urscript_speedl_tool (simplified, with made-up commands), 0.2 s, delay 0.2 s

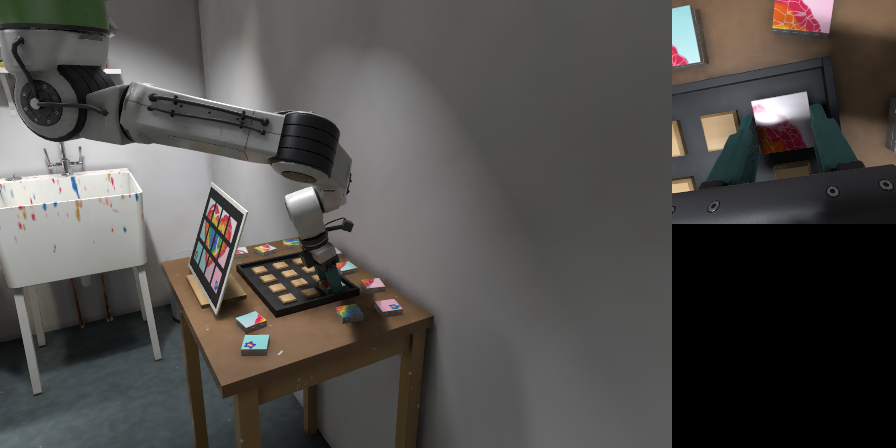R -8 498 1002, 29 94 17, 50 0 -87, 49. Base. Camera 525, 0 32 95, 100 -1 0

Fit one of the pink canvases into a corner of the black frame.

speedl(in_tool([0.132, 0.031, -0.078, -0.13, 0.15, 0.27]), a=5)
rq_move(81)
set_base([0.000, 0.000, 0.00])
